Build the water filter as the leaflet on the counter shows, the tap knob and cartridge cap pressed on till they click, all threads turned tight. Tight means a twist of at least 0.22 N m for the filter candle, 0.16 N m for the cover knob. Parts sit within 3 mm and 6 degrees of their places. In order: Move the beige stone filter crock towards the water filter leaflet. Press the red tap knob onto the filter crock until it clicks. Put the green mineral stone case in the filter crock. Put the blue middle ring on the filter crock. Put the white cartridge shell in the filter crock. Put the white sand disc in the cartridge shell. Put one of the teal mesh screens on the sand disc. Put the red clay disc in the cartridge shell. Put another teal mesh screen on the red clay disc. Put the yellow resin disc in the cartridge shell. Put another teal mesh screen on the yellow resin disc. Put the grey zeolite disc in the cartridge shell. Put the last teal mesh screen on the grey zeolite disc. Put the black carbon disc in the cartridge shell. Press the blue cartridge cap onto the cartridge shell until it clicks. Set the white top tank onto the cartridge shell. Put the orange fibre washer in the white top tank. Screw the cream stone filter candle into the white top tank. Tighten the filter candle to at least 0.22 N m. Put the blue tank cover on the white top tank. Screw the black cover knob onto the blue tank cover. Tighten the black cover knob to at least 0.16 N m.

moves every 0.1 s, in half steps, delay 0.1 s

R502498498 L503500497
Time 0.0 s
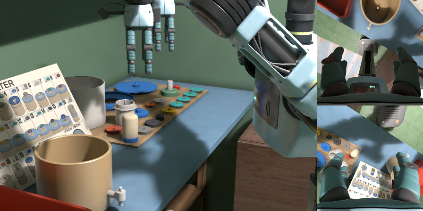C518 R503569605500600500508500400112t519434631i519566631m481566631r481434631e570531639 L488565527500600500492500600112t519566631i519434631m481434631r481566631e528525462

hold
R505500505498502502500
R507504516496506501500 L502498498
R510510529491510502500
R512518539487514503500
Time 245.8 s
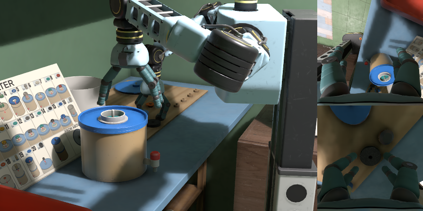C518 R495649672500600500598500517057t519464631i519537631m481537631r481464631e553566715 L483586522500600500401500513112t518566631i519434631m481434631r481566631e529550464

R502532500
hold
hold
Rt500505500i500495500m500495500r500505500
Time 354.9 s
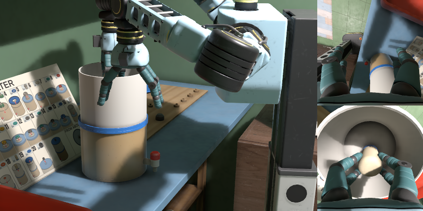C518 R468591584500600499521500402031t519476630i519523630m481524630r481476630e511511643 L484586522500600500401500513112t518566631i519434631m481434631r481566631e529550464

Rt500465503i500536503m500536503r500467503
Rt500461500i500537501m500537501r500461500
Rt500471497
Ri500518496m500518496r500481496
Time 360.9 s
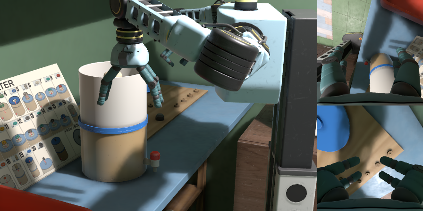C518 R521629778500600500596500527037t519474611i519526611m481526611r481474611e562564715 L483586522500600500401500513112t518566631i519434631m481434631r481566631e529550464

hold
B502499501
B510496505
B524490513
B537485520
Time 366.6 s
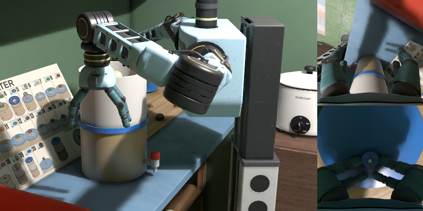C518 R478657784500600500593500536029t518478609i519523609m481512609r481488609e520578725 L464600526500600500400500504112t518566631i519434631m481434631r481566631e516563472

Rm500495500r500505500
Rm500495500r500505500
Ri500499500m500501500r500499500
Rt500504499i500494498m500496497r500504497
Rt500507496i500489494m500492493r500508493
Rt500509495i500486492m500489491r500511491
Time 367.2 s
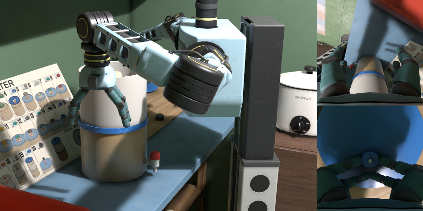C518 R478657784500600500593500536029t518478608i519523608m481507608r481493608e520578725 L464600526500600500400500504112t518566631i519434631m481434631r481566631e516563472

hold
Rt500508496i500487493m500490492r500510492
hold
Ri500487493
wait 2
R502498498 L502496500
R502484498e496484499 L502484500e500484500
R502466500e496464499 L502464500e500464500
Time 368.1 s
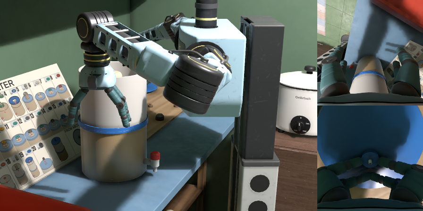C518 R478658784500600501593500536026t518480607i519521607m481505607r481495607e520578725 L464600526500600500400500504112t518566631i519434631m481434631r481566631e516563472

R502444498t500507497i500489494m500492494r500508494e498448500 L502446498e500448500
R503430497t500504498i500493497m500496497r500504497e504442501 L505434497e498438502
R503426497t500504499i500494498m500496498r500504498e506440501 L505434495e498438502
R503430497t500505498i500492497m500495497r500505497e504440501 L503436497e498438502
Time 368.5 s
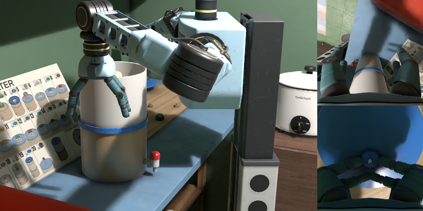C518 R477651784500600500593500536026t519479608i519521608m481505607r481495607e520571725 L464593526500600500400500504112t518566631i519434631m481434631r481566631e516557472

R502438498t500506497i500490494m500494495r500506495e498440500 L502442498e498440502
R500450498t500507496i500489493m500492494r500508494e490442498 L500452498e500444500
R500468498t500508496i500487492m500491493r500509493e490460500 Le500462500
Rt500509495i500486491m500490492r500510492 L503486497
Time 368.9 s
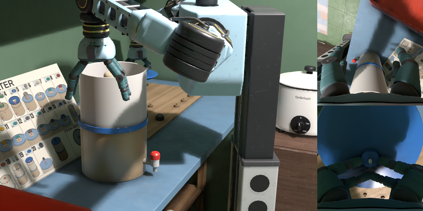C518 R478641784500600500593500536026t519480608i519521609m481506607r481495607e520562725 L464583526500600500400500504112t518566631i519434631m481434631r481566631e516547472

hold
Rt500508495
hold
hold
B497501498
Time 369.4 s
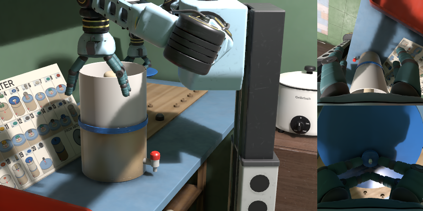C518 R477639784500600500593500536025t519480608i519521608m481505607r481495607e519559725 L464581526500600500400500504112t518566631i519434631m481434631r481566631e516545472

B486506492
B472513483
B460518476
B455520473
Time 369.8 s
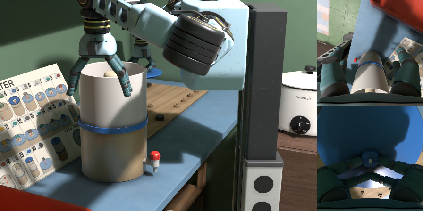C518 R486640784501600500594499534025t519480608i519521608m481505607r481495607e528559723 L466582527501600500400501506112t518566631i519434631m481434631r481566631e519545470

B456519475
B466515480
R490502500 B481508489
hold
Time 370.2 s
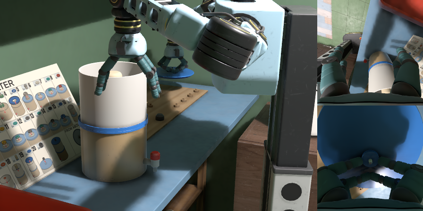C518 R520638779499600500596501527025t519480608i519521608m481505607r481495607e554559716 L483581523499600501401499513112t518566631i519434631m481434631r481566631e527545465

hold
hold
hold
hold
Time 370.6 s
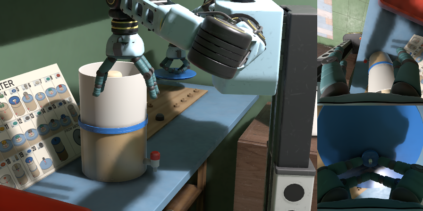C518 R520640779500600500596500527025t519480608i519521608m481505607r481495607e556559716 L480582524501600500401501514112t518566631i519434631m481434631r481566631e527545465

hold
hold
hold
hold
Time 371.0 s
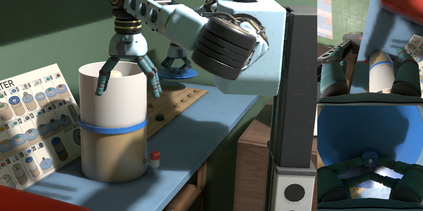C518 R521639779500600500596500527025t519480608i519521608m481505607r481495607e556559716 L482581523500600500401500514112t518566631i519434631m481434631r481566631e528545465

hold
hold
hold
hold
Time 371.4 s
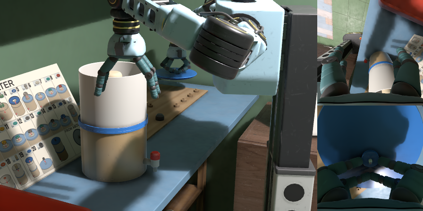C518 R521639779500600500596500527025t519480608i519521608m481505607r481495607e556559716 L482581524500600500401500514112t518566631i519434631m481434631r481566631e528545465

R497492477
R490484455
R482470422500500500500
R477456401
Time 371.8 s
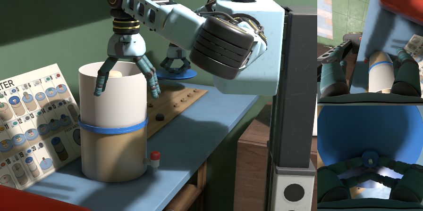C518 R520639776500600500596500527025t519480608i519521608m481505607r481495607e560559716 L481581524500600500401500514112t518566631i519434631m481434631r481566631e527545465

R471446381
R467442372
R466442366
R467444362
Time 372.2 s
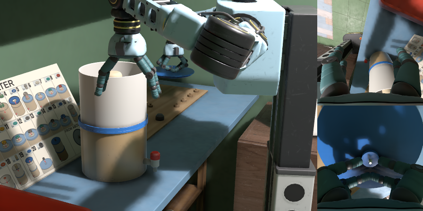C518 R516632760500600501596500527025t519480608i519521608m481505607r481495607e575561713 L482581524500600500401500514112t518566631i519434631m481434631r481566631e527545465

R468444360
R468446360
R468446360e511500496
R468446360e496502501
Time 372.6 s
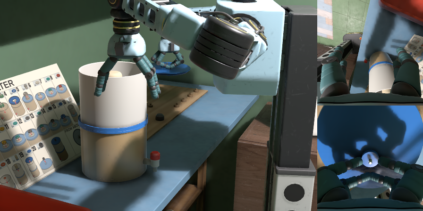C518 R510623738500600502596500527025t519480608i519521608m481505607r481495607e582561711 L482581524500600500401500514112t518566631i519434631m481434631r481566631e527544465

R468446360e485504505
R468446360
R468446360
R468446360
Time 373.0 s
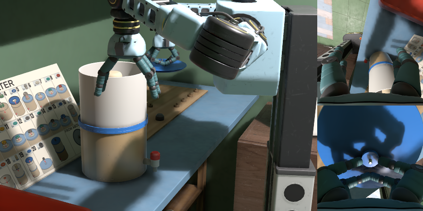C518 R505614716500600502596500527025t519480608i519521608m481505607r481495607e581561712 L482581523500600500401500514112t518566631i519434631m481434631r481566631e527544465

R468446360
R468446360
R468446360
R468446360
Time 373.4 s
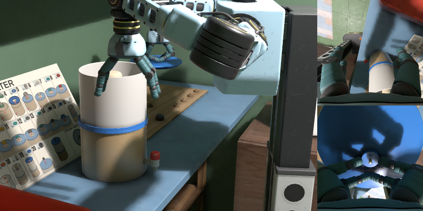C518 R499606694500600501596500527025t519480608i519521608m481505607r481495607e572559714 L482581523500600500401500514112t518566631i519434631m481434631r481566631e527544465

R468446360
R468446360
R468446360e368448485
R468446360e365440472
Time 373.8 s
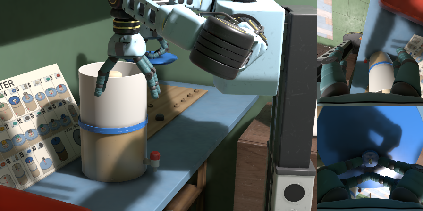C518 R493597672500600501596500527025t519480608i519521608m481505607r481495607e555554716 L482581523500600500401500514112t518566631i519434631m481434631r481566631e527544465

R468446360498500500500e366432458
R468446360
R468448360
R470450358
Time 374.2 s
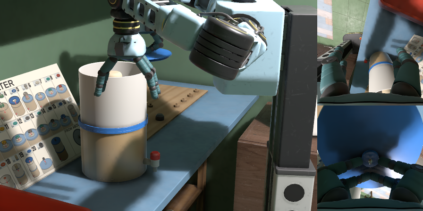C518 R488589650500600501596500527025t519480608i519521608m481505607r481495607e534544710 L482581523500600500401500514112t518566631i519434631m481434631r481566631e527545465

R468454356
R468460356e396444395
R467466353
R467472353
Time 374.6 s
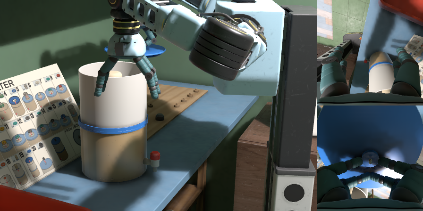C518 R482581628500600501596500527025t519480608i519521608m481505607r481495607e515534696 L482581523500600500401500514112t518566631i519434631m481434631r481566631e527545465

R467480351
R467486353
R468494356
R469496362
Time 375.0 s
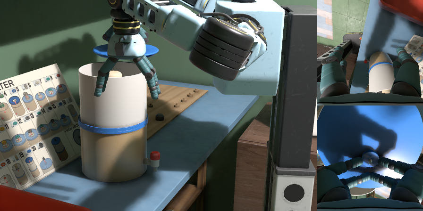C518 R476577605500600501596499527025t519480608i519521608m481505607r481495607e502528676 L482581523500600500401500514112t518566631i519434631m481434631r481566631e528545465

R473498379
R479500401
R487500431
R493500456
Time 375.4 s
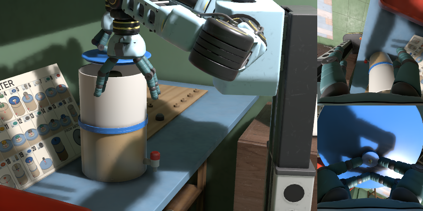C518 R471577585501600501596499527025t519480608i519521608m481505607r481495607e496528657 L482581523500600500401500514112t518566631i519434631m481434631r481566631e528545465

R497500477
R501500488
hold
hold
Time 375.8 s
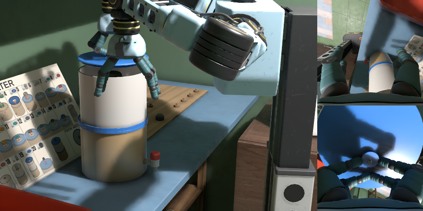C518 R470577579500600500596500527025t519480608i519521608m481505607r481495607e495528651 L482581523500600500401500514112t518566631i519434631m481434631r481566631e527544465

hold
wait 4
R503498507
R505498507
hold
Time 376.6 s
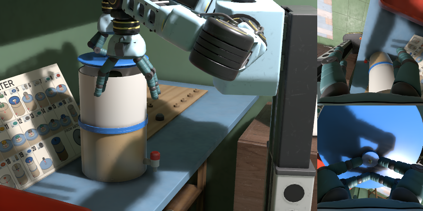C518 R470577579500600500596500527025t519480608i519521608m481505607r481495607e495528651 L482581523500600500401500514112t518566631i519434631m481434631r481566631e528545465

hold
hold
R501514504
R499528506
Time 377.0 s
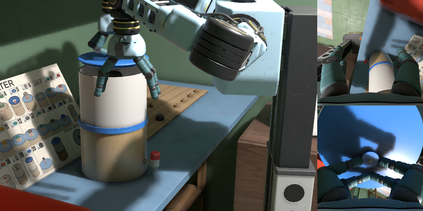C518 R470577579500600500596500527025t519480608i519521608m481505607r481495607e495528651 L482581523500600500401500514112t518566631i519434631m481434631r481566631e528545465

R499534506
R501532504
R503526503502500502500
R503522503
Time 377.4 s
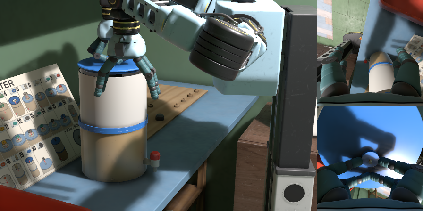C518 R470582580500600500596500527025t519480608i519521608m481505607r481495607e494530652 L482581523500600500401500514112t518566631i519434631m481434631r481566631e528545465

Rt500507496i500486490
R503506503500500500500
hold
hold
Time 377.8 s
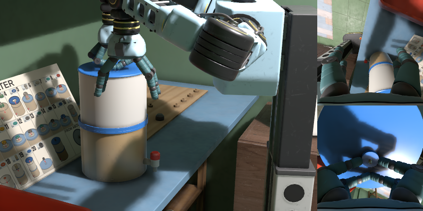C518 R470585580500600501596500527025t519480608i519521608m481505607r481495607e494531652 L482581523500600500401500514112t518566631i519434631m481434631r481566631e528545465

hold
Rt500504498i500493496m500495496r500505496
Rt500500501i500499500m500500499r500500499
Rt500498500i500502500m500502500r500498500
Rt500497501i500503501m500504500r500496500
Rt500494502i500505503m500514500r500486500
Rt500494503i500506504m500517501r500483501
Rt500494504i500506505m500515502r500485502
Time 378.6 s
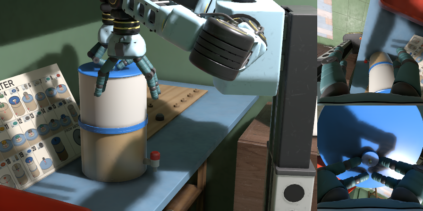C518 R470585580500600500596500527032t519476609i519524609m481513608r481487608e494531652 L482581523500600500401500514112t518566631i519434631m481434631r481566631e528545465

Rt500495503i500507504
Rt500495503
R502506502t500500499i500501500
Rt500503499i500495498m500496498r500504498
Rt500508496i500489495m500490495r500510495
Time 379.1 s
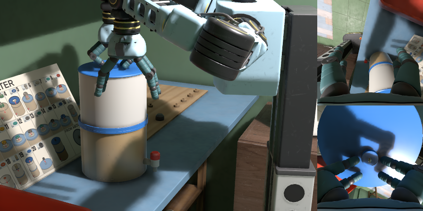C518 R470584580500600501596500527038t519473611i519527611m481525609r481476609e494531652 L482581523500600500401500514112t518566631i519434631m481434631r481566631e527545465

Rt500511495i500484492m500485492r500515492
Rt500507496i500490494m500488494r500512494
Rt500504498i500493496m500494498r500506498
Rt500500501i500498499m500504504r500496504
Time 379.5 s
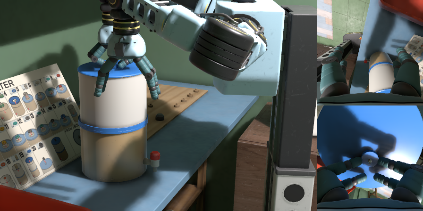C518 R470585580500600501596500527026t519479608i519521608m481513603r481488603e494531652 L482581523500600500401500514112t518566631i519434631m481434631r481566631e527545465

Rt500496503i500504503m500513508r500486508
Rt500494503i500507503m500516508r500484508
Rt500494503i500507503
Rt500494503i500507503
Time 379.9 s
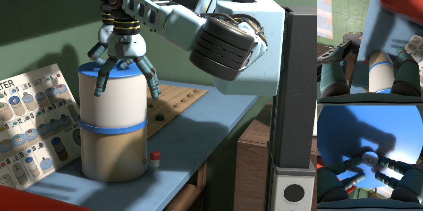C518 R470585580500600501596500527030t519476610i519523609m481520609r481480609e494531652 L482581523500600500401500514112t518566631i519434631m481434631r481566631e527545465

Ri500506502m500505502r500495502
Rt500496502i500505502m500505502r500496502
Ri500504502r500496502
Ri500504502
hold
Rm500503502
Rr500497501
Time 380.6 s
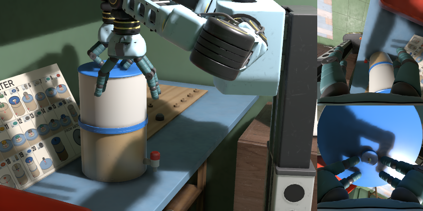C518 R470584580500600500596500527039t519473612i519527612m481527611r481473611e494531652 L482581523500600500401500514112t518566631i519434631m481434631r481566631e527545465

hold
R502504502
R502486502m500503501
R502468502
R504458501t500499501i500502501r500499501
R504458501t500501499i500499499m500500499r500500499
R506468501m500499499r500501499
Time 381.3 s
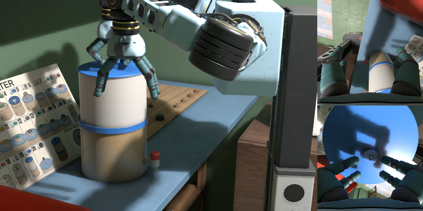C518 R469581580500600500596500527042t519471613i519529613m481528612r481472612e495529652 L481581523500600500401500514112t518566631i519434631m481434631r481566631e527545465

R503480503
hold
R502496502
hold
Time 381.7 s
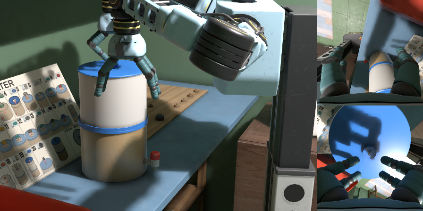C518 R470577580500600500596500527039t519473612i519528612m481527611r481473611e495528651 L482581523500600500401500514112t518566631i519434631m481434631r481566631e528545465

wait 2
Rt500499502i500501502m500502502r500498502
Rt500490511i500510511m500510511r500490511
Rt500477518i500524518m500524519r500476519
Rt500468517i500533517m500533518r500467518
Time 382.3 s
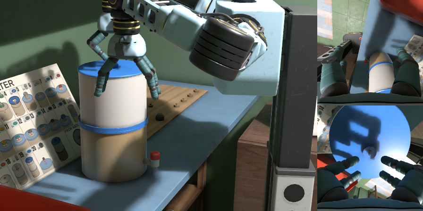C518 R470577580500600500596500527043t519470615i519530614m481529614r481471614e495528651 L482581523500600500401500514112t518566631i519434631m481434631r481566631e528545465

Rt500474510i500529511m500529511r500471511
Ri500518503m500519503r500481503
Rt500492500i500509500
Rt500496499
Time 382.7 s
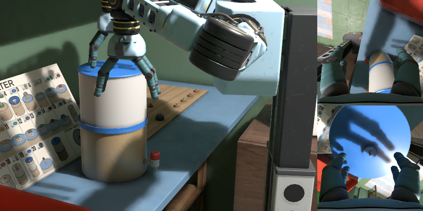C518 R470577580500600500596500527109t519438632i519563632m481563632r481438632e495528651 L482581523500600500401500514112t518566631i519434631m481434631r481566631e528545465

hold
Lt500495503i500503501m500503501r500497501
Lt500475508i500516506m500514505r500487505
Lt500447508i500535509m500532509r500468509
Lt500425497i500549508m500548508r500452508
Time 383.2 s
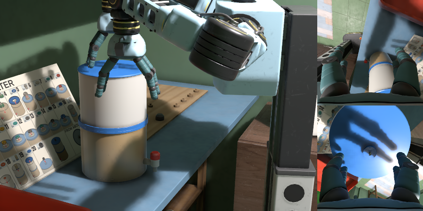C518 R470577580500600500596500527112t518434631i519566631m481566631r481434631e495528651 L482581523500600500401500514107t518560634i519437632m481437632r481563632e528545465

Lt500421480i500543504m500544504r500452503
Li500530500r500469500
Lt500473484i500513499m500515499r500486499
Lt500490494i500510499r500496499
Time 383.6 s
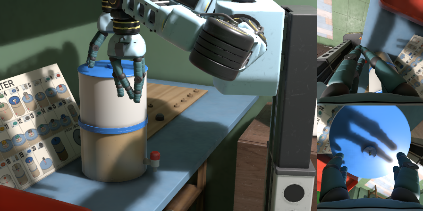C518 R470577580500600500596500527112t518434631i519566631m481566631r481434631e495528651 L482581523500600500401500514000t518483631i519473641m481482640r481516640e528545465

Lt496495496i500522494m500509494r500492494
Lt490507500i500519484m500505484r500499484
Lt486514501i500514473m500499474r500498472
Lt487516501i500511468m500495473r500505473
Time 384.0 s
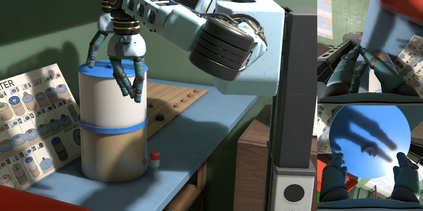C518 R470577580500600500596500527112t518434631i519566631m481566631r481434631e495528651 L482581523500600500401500514000t515484631i519475639m481493636r481507635e528545465

Li500509474
Lt496507500i500502485
Lt498503500i500499494m500496496r500504497
Lt499501500i500498497m500498497r500502497
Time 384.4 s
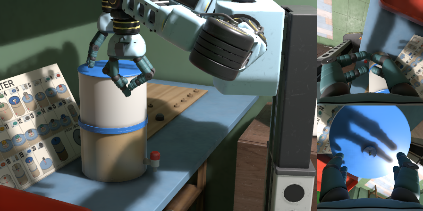C518 R470577580500600500596500527112t518434631i519566631m481566631r481434631e495528651 L482581523500600500401500514000t502500632i519488609m481489610r481511609e528545465

R503486505500498500500t500512500i500488500m500488500r500512500 Lt499499500i500499498m500499497r500501497
R506462511500496500500 Lm500500497
R513452536500486500500t500511500i500489500m500489500r500511500 Lt499499500
R524462567500472500500t500511499i500490499m500490499r500510499 Li500501499
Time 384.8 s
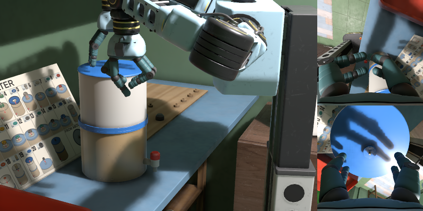C518 R470575580500600500596500527100t519443631i519559632m481558632r481442632e495527652 L482581523500600500401500514000t502500632i519486606m481487607r481513606e528545465

R532480595500462500500t500512500i500489500m500489500r500511500
R537494613500454500500t500512500i500489500m500489500r500511500e525506608
R537502619500452498500t500512500i500488500m500489500r500511500
R539510619500450498500t500512500i500488500m500489500r500511500
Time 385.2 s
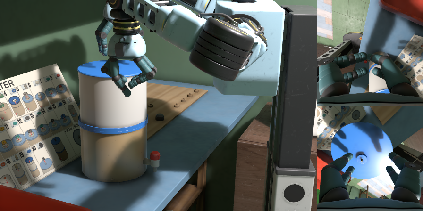C518 R473570592499600500590501544075t519456631i519547631m481546631r481454631e498526664 L482581523500600501401500514000t501500632i519487605m481487606r481513606e528545465

R540520617500450498500t500512500i500489500m500489500r500511500
R539534619500450498500t500512500i500488500m500489500r500511500
R539550619502450498500t500512500i500488500m500488500r500512500
R539564619502450498500t500505500i500488500m500488500r500512500
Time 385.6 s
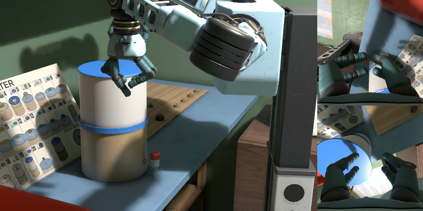C518 R479573611499600499575501567049t519470631i519534631m481534632r481466631e504531682 L482581523500600501401500514000t501500632i519487605m481487606r481513606e528545465

R540576615502452498500t500505500i500495500m500494500r500507500
R538584613500452498500t500503500i500494500m500494500r500506500
R537592609500454498500i500496499m500495499r500505499
R536596606502456498500t500509497i500486496m500486496r500514496
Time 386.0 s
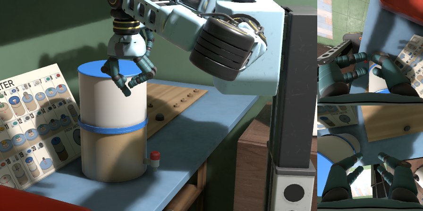C518 R484584629499600499554501584031t519478631i519525631m481525632r481476632e515541699 L482581523500600501401500514000t501500632i519487605m481487606r481513606e528545465

R536598604502456498500t500501500i500498500m500498500r500502500
R537596602502456500500t500499500
R537596602500456500500
R535596602500458500500
